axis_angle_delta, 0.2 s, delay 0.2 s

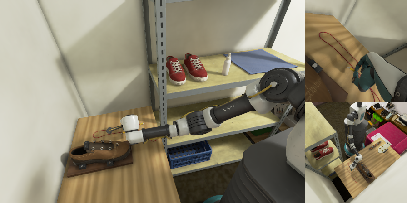R 455 -612 26, 0 -9 -100, 2 -100 9, 0, tips 17 37 106, 19 51 107, 7 43 67, -10 41 60, -21 41 54. Base. Camera 501 34 734, -26 -74 -62, -93 37 -6

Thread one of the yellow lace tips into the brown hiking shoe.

position: 2.0 1.7 2.5; rotation: -0.17 -0.05 0.98 29.6; thumb: 0.0 0.2 -0.1; index: 0.0 -0.1 -0.1; middle: 0.0 0.0 0.0; ring: 0.0 0.0 0.0; little: 0.0 0.0 0.0
base: 0.0 0.0 0.0
